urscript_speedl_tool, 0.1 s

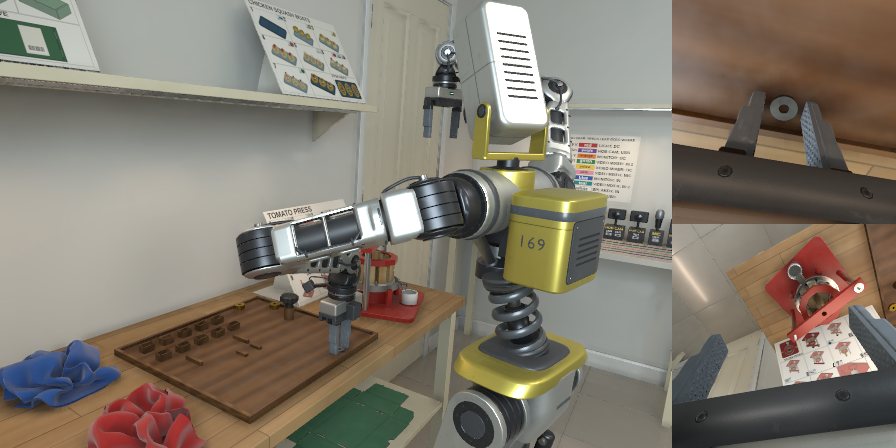R 290 4 1355, 0 100 0, -74 0 -67, 110. L 28 501 1057, 0 100 0, 57 0 82, 34. Base. Camera 522, 1 20 98, 100 -4 0

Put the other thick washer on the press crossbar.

speedl(in_tool([0.000, 0.000, 0.000, 0.00, 0.00, 0.00]), a=5) # right
rq_move(0) # right
speedl(in_tool([0.000, 0.000, 0.000, 0.00, 0.00, 0.00]), a=5) # left
rq_move(225) # left
set_base([0.000, 0.000, 0.00])
